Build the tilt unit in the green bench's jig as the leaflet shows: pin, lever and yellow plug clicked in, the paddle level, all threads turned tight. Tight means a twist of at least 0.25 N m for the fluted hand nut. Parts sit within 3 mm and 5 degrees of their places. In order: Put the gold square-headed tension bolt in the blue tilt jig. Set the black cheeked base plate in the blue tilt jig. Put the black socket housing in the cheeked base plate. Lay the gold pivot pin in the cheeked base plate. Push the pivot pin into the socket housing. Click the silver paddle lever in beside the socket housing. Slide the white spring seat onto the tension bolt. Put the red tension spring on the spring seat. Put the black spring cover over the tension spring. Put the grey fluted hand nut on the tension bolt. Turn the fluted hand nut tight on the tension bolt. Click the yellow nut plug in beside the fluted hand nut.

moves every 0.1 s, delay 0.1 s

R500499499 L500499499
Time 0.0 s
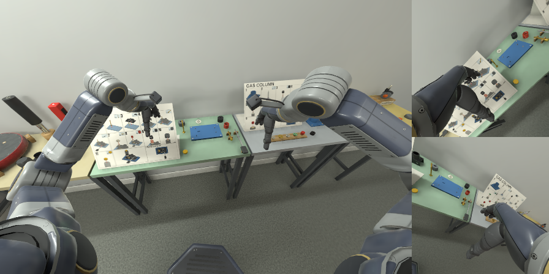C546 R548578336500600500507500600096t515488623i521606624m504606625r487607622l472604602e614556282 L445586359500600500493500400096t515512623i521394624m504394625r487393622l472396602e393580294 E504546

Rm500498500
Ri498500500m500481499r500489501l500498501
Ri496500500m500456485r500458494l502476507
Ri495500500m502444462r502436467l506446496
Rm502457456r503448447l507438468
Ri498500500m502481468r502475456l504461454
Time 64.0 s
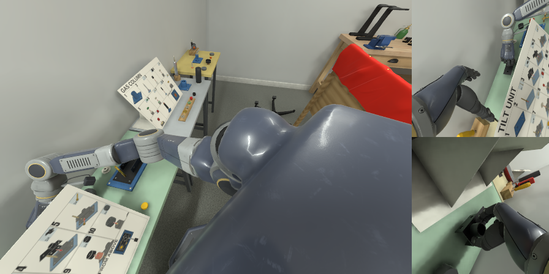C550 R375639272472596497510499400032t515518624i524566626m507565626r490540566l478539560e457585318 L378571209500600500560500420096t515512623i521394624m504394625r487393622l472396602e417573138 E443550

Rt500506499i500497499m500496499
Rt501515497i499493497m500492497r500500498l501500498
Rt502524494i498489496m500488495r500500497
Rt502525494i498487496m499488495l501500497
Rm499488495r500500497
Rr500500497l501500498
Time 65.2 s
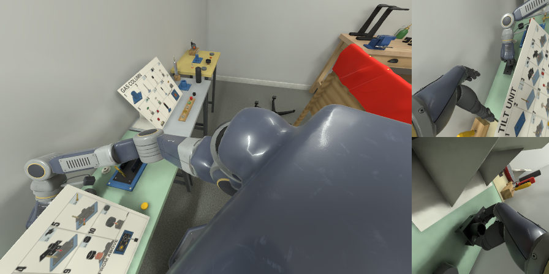C550 R375638272473596497509500400028t515521624i524565625m506564625r490541558l479540553e457584318 L378571209500600500560500420096t515512623i521394624m504394625r487393622l472396602e417573137 E443550

R510476513t501519496i498489497m500490496r499501498l500501498
R518476527t502522494i498488496m499488495e516495527
R522477538499501500500t502524493i498487495m499487494r499501499l500501499e520495531
R520477542r500502499e520494527
R517475541i498487496e517492522
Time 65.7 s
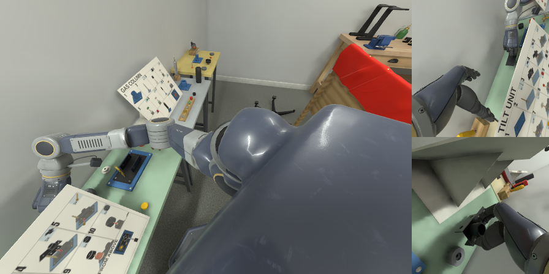C550 R382627285472596497508500400027t515521624i524564625m506563626r490542556l478542551e464582329 L378571209500600500560500420096t515512623i521394624m504394625r487393622l472396602e417573137 E443550

R515474540499500500500e515491519
R515474541499501500500e515490518
R515475542e515488517
R516477543
R517479543499501500500
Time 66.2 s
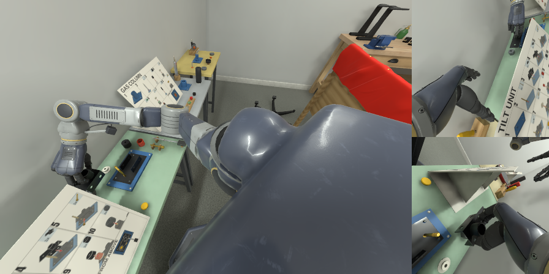C550 R390614308472596497507499400027t515522624i524565625m505563625r490543556l478542551e473577340 L378571208500600500560500420096t515512623i521394624m504394625r487393622l472396602e417573137 E443550

R519482543
R522488543499501500500e518493513
R525497540e520498512
R529509536499501500500e524505511
R528517526499502500500
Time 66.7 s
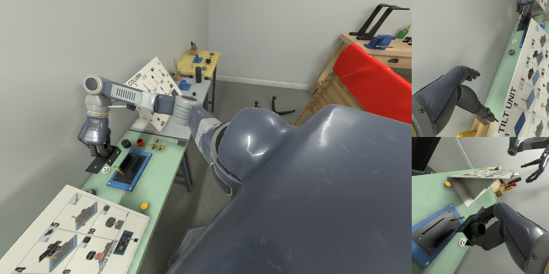C550 R402609331471596495506497400027t515522624i524565625m505563625r490543556l478542551e483575348 L378571208500600500560500420096t515512623i521394624m504394625r487393622l472396602e417573137 E443550

R522518514
R514513505
R506505501
hold
hold
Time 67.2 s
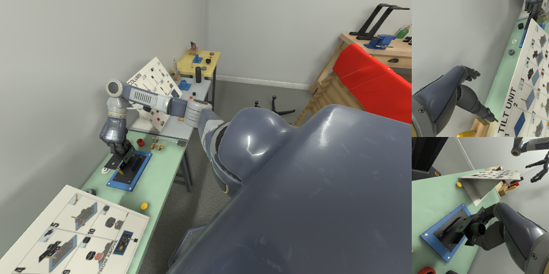C550 R410616337471596495504496400027t515522624i524565625m505563625r490543556l478542551e492580350 L378571208500600500560500420096t515512623i521394624m504394625r487393622l472396602e417573137 E443550

hold
hold
R502500499
R501502499500500501500
R501503498
R501504498500499501500
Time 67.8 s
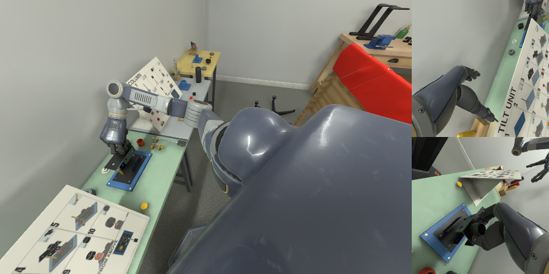C550 R410617337471596495504496400027t515522624i524565625m505563625r490543556l478542551e492580350 L378571208500600500560500420096t515512623i521394624m504394625r487393622l472396602e417573137 E443550

R502504498
R502503499500500501500
R501502499
R501502499
R502502499
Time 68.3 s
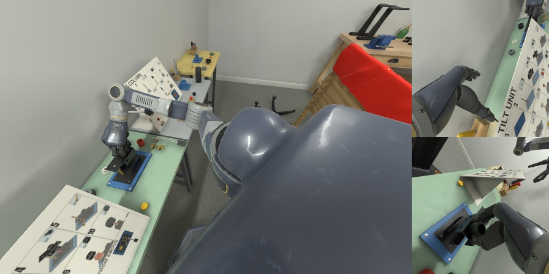C550 R409620336470595495505497400027t515522624i524565625m505563625r490543556l478542551e493582349 L378571208500600500560500420096t515512623i521394624m504394625r487393622l472396602e417573137 E443550

R502502500
R501503500
R501503500
R501503500
hold
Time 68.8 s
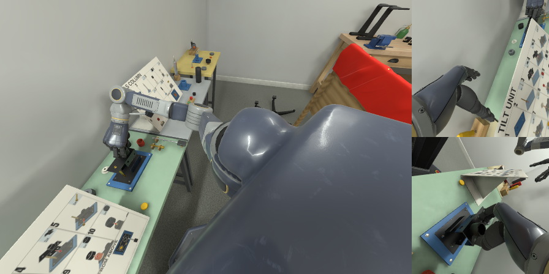C550 R410622336470595495505497400027t515522624i524565625m505563625r490543556l478542551e493584349 L378571208500600500560500420096t515512623i521394624m504394625r487393622l472396602e417573137 E443550

hold
hold
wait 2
R503501499500500502500
R503504499501500503500
R503504499501500503500
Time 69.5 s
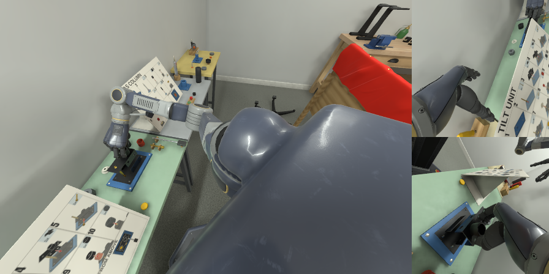C550 R410623336468595496505497400027t515522624i525565625m505563625r490543556l478542551e495585349 L378571208500600500560500420096t515512623i521394624m504394625r487393622l472396602e417573137 E443550

R503504499501500504500
R503504499501500504500
R503503499500500504500
R502503499500500503500
R501503500e501499501
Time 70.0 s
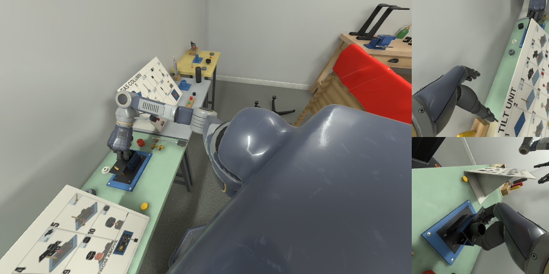C550 R410626336462592497505499400027t515522624i525565625m505563625r490543556l478542551e498589348 L378571208500600500560500420096t515512623i521394624m504394625r487393622l472396602e417573137 E443550

R502501500
R504499500
R504499499
R504499499500500499500
R501499499499500497500
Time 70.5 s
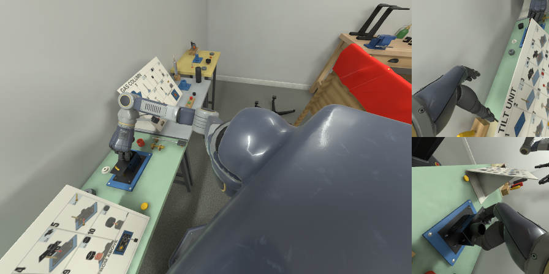C550 R411627336461592498505499400027t515522624i524565625m505563625r490543556l478542551e499588349 L378571208500600500560500420096t515512623i521394624m504394625r487393622l472396602e417573137 E443550

R499499500499500495500
R498501500499500495500
R498502500499500496500
R499502500499500497500
R500502500
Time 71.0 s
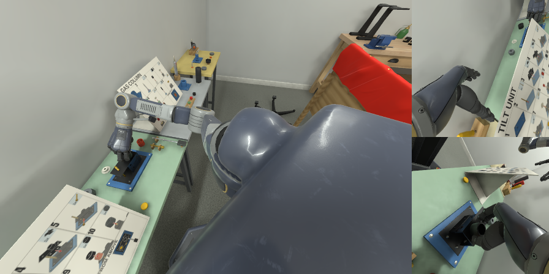C550 R410628336469595496504497400027t515522624i525564625m505563625r490543556l478542551e495586348 L378571208500600500560500420096t515512623i521394624m504394625r487393622l472396602e417573137 E443550

R500501500
hold
hold
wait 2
R502506500
R502513501
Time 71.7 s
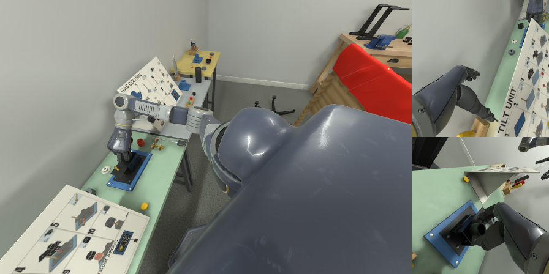C550 R410629336470595496505497400027t515522624i525564625m505563625r490543556l478542551e494586348 L378571208500600500560500420096t515512623i521394624m504394625r487393622l472396602e417573137 E443550

R501511501
R501505500
R501503499
R501502499
R501501500
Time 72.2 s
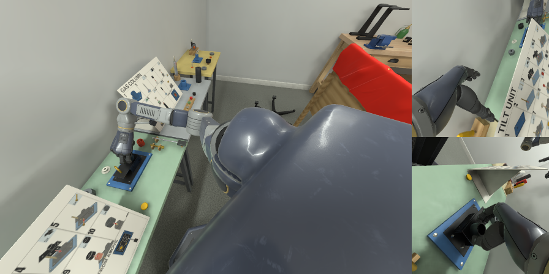C550 R410635336470595496504497400027t515522624i525564625m505563625r490543556l478542551e493589347 L378571208500600500560500420096t515512623i521394624m504394625r487393622l472396602e417573137 E443550

hold
R502499500
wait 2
R501500500t502518496i497490497m500490496
Rt500506499i499497499m500496499
Rt500499500i500501500m500501500
R501500500t500498500i501502500m500502500
Rt500497500i501503500m500503500
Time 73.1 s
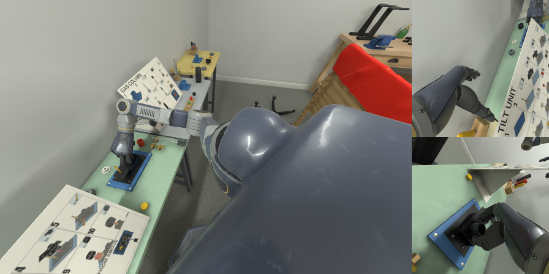C550 R409635337470595496505497400030t515520624i524566626m505565626r490543556l478542551e493589347 L378571208500600500560500420096t515512623i521394624m504394625r487393622l472396602e417573137 E443550

Rt500496500i500504500m500504500
Rt500490500i500516500m500516499r500498504l501498502
Rt500493500i500518499m500514499l501497503
Rt500497500i499516499m501510499r500498507l500499504
Rt500501500i499505499r500500504l500499503
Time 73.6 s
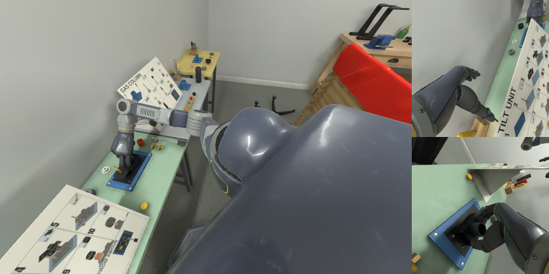C550 R410635336470595496504497400054t515511624i525582625m505580625r490541559l479539553e493589347 L378571208500600500560500420096t515512623i521394624m504394625r487393622l472396602e417573137 E443550

Ri499498500r500500503l500500502
Rt500501500i500495501r500500502l500500502
Rr500500502
Rr500500502l500500502
Rr500500502
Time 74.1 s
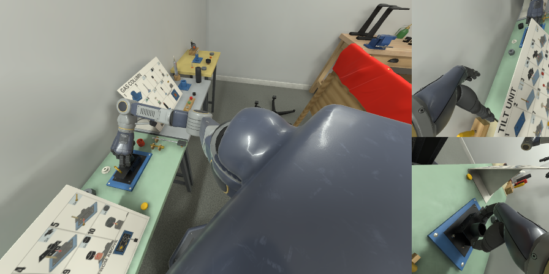C550 R410635336470595496504497400053t515513624i524581625m506581625r490541564l478540557e493589347 L378571208500600500560500420096t515512623i521394624m504394625r487393622l472396602e417573137 E443550

R501495500l501500502
R501489500r500499501
R502479500
R502472500l500500501e500487506
R501467499e499483507
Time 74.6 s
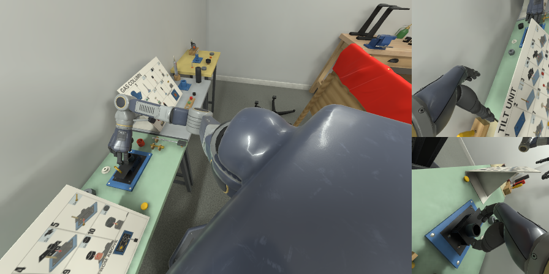C550 R410627337470595496504497400053t515513624i524581626m506581625r490540566l479539559e494585348 L378571208500600500560500420096t515512623i521394624m504394625r487393622l472396602e417573137 E443550

R501466499
R501478500
hold
hold
hold
hold
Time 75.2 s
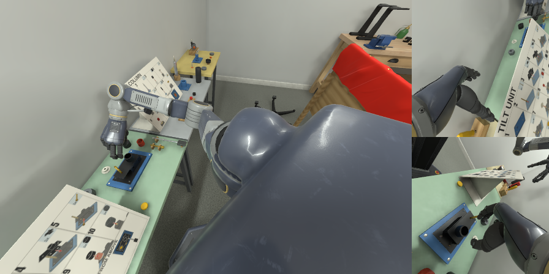C550 R410618336470595496504497400053t515513624i524581626m506581625r490540566l478539560e493581350 L378571208500600500560500420096t515512623i521394624m504394625r487393622l472396602e417573137 E443550

hold
Rt500498501i499504501m500495499
Rt500490501i497512501m499483489
Rt500481500i494520499m499469472
Rt500479498i494518498m500469458
Rt500484498i494513497m501483464
Rm501493478
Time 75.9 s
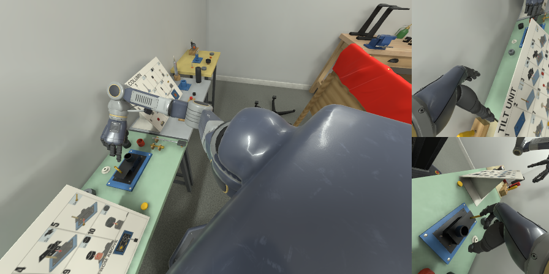C550 R410618336470595496504497400066t515493624i518602625m506546590r490540566l478539560e493581350 L378571208500600500560500420096t515512623i521394624m504394625r487393622l472396602e417573137 E443550

Rm500499492
Rm500499496
hold
hold
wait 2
R503499501500507499500t500509502i500489502
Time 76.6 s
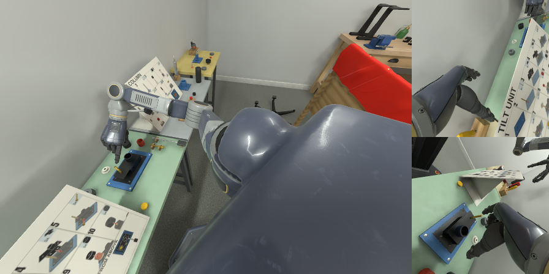C550 R410618336470595496504497400072t515488623i515605624m506544575r490540566l478539560e493581350 L378571208500600500560500420096t515512623i521394624m504394625r487393622l472396602e417573137 E443550

R505498502500515497500t500516502i500482502
R507498504500521495500t500515501
R508499505499525494500t500511500i500488500e519504504
R508500505498527494500t500509500i500489500e521505503
R508500505498527494500t500511500i500489500e520505502
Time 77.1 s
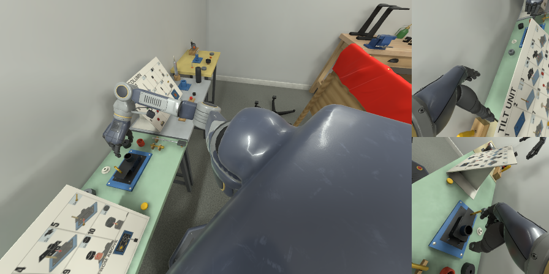C550 R412618339478597504469497405045t515505625i515585626m506544575r490540566l478539560e500584351 L378571208500600500560500420096t515512623i521394624m504394625r487393622l472396602e417573137 E443550

R508500505497527494500t500511500i500488500e519505501
R509500506496527495500t500509500i500490500e519505501
R509501507495527495500t500509500i500494500e519505500
R510502507495527495500t500501500i500498500e518505499
R510502507495527496500t501505499i501491499m500500499r500500499l500500499e518506498
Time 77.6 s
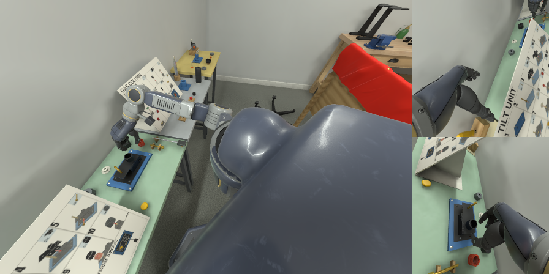C550 R417618342492600505425497433023t515520625i515571626m506544574r490540566l478539560e512587352 L378571208500600500560500420096t515512623i521394624m504394625r487393622l472396602e417573137 E443550

R510503507495527496500i500498500m501500500r500501500l501500500e517506498
R510503508494527497500t500507499i500494499r500501500e517506497
R511503508493527498500t501514497i501490497m500500497r500500498l500500498e517507496
R511504508493527498500t500501500i500502500m499500500r500499500l500499500e517508495
R511504508494527499500i499505501r500500501l500500501e516508494
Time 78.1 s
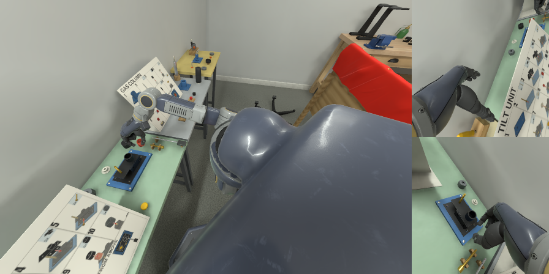C550 R423620346498600496402498480008t516530623i516561624m507544573r490540565l479539558e522590350 L378571208500600500560500420096t515512623i521394624m504394625r487393622l472396602e416573137 E443550

R511504508494527499500m500500502
R512505507493527500500
R512506507493527501500
R512506508494527502500i500501500
R512506508494527502500
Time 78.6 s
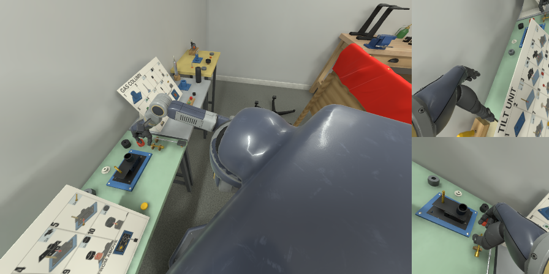C550 R428623350493599485405498532017t515524624i515569626m506544574r490541566l479539560e531596345 L377571208500600500560500420096t515512623i521394624m504394625r487393622l472396602e416573137 E443550

R512506507494527503500e510514486
R512507507494527503500
R512507507494527504500
R512507506495527505500
R512507506496527505500
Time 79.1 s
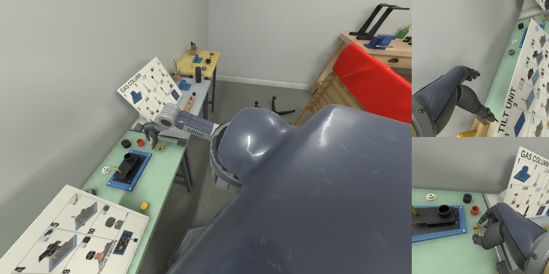C550 R435628355475595482438499579017t515524624i515569626m506544574r490541566l479539560e537609333 L377571209500600500560500420096t515512623i521394624m504394625r487393622l472396602e416573137 E443550

R511508506497527505500e499519477
R511508505497527505500
R511508505497527506500
R510508504498527506500
R510509504499527506500e490517472
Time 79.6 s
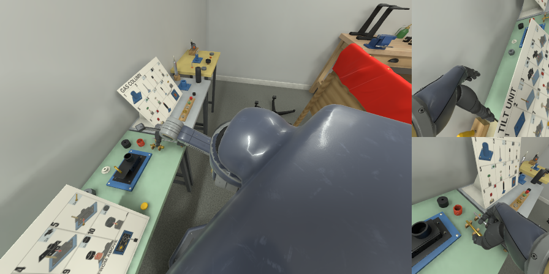C550 R439631358459591492481500598017t515524624i515569626m506544574r490541566l479539560e536618321 L377571209500600500560500420096t515512623i521394624m504394625r487393622l472396602e416573137 E443550

R509509503500526506500e490514475
R507507502500521505500e491510481
R505505501500515504500e492506487
R504502501501508502500
R502501501
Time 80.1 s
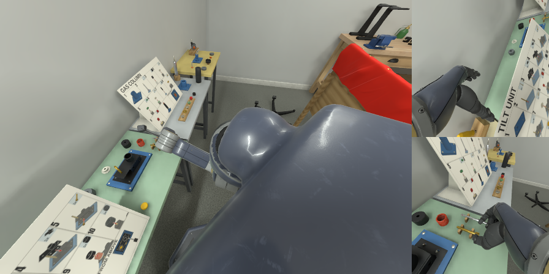C550 R442635360451586510520500598017t515524624i515569626m506544574r490541567l479539560e531625308 L377571209500600500560500420096t515512623i521394624m504394625r487393622l472396602e416573137 E443550

hold
hold
hold
hold
R502505499500501500500
R502510499
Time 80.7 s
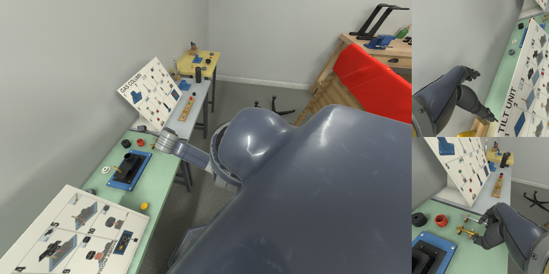C550 R443636360451586511521500598017t515524624i515569626m506544574r490541567l479539560e530626306 L377571209500600500560500420096t515512623i521394624m504394625r487393622l472396602e416573137 E443550

R501513499500501500500
R501515499500501500500
R501514499
R501513500
R501510500e502500497
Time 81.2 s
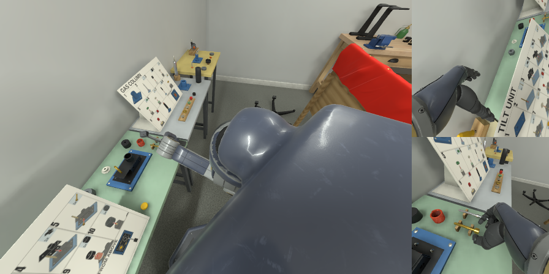C550 R442643360451587511522500598017t515524624i515569626m506544574r490541567l479539560e530627301 L377571209500600500560500420096t515512623i521394624m504394625r487393622l472396602e416573137 E443550

R501507500e502500499
hold
hold
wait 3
Rt500504501i500495500
hold
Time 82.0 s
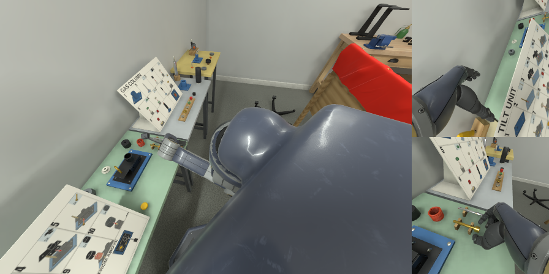C550 R443646360451587511522500598017t515524624i515569626m506544574r490541567l479539560e531628300 L377571209500600500560500420096t515512623i521394624m504394625r487393622l472396602e416573137 E443550

Rt500504500i500494500
Rt500506500i500494500
Ri501494500
Rt500504500i501494500
Rt500505500i501494500
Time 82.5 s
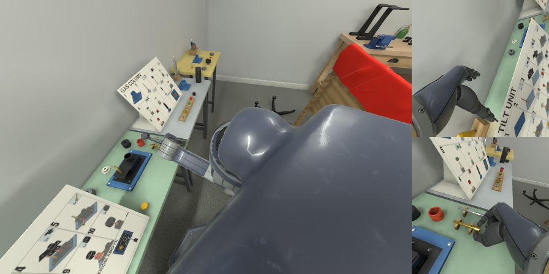C550 R443646360451587511522500598006t515531625i516561626m506544574r490541567l479539560e531628300 L377571209500600500560500420096t515512623i521394624m504394625r487393622l472396602e416573137 E443550

Rt500506498i500494498r500500499l500500499
Rt501517494i502484493m500500497r500500497l500500498
Rt503526489i505475488l500500497
Rt503528488i505474487m500500497r500500497l501500497
Rt503528488i505473487m500500497r500500497
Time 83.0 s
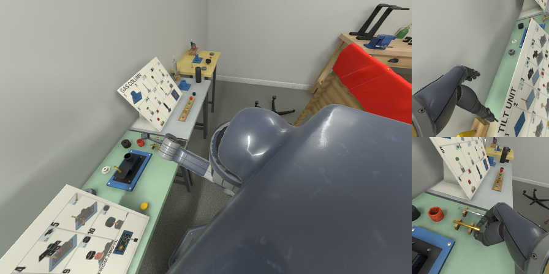C550 R443646360451587511522500598003t515533624i516558625m506544572r490541564l479539558e531628300 L377571209500600500560500420096t515512623i521394624m504394625r487393622l472396602e416573137 E443550

Rm500500497r500500497l501501498
Rm500500497r500500497l500500498
R501500499m500500497r500500497l500500498
Rm500500497l500500498
Rt503527489m500500497r500501497l500501498
